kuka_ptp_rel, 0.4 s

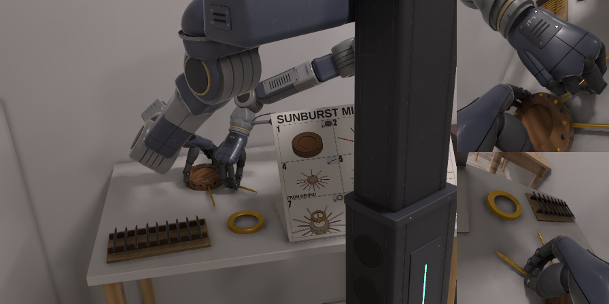R joints 22 64 -101 59 112 -58 -86, 464 -24 822, 0 0 -100, -34 94 0, 1, tips 14 38 125, 23 55 125, 7 54 125, -10 43 56, -22 42 51. L joints 8 51 -51 41 73 -65 -71, 574 11 831, 0 -1 -100, -12 99 -1, 96, tips 15 17 120, 21 -112 122, 4 -111 124, -13 -105 122, -28 -101 104. Torso joints 647. Base. Camera -626 634 1479, 79 -47 -40, -54 -84 -9

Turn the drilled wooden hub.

R: PTP_REL {A1 -1.66, A2 -0.04, A3 1.16, A4 -2.57, A5 0.46, A6 -0.87, A7 -0.96}
R: GRIP(0.0)
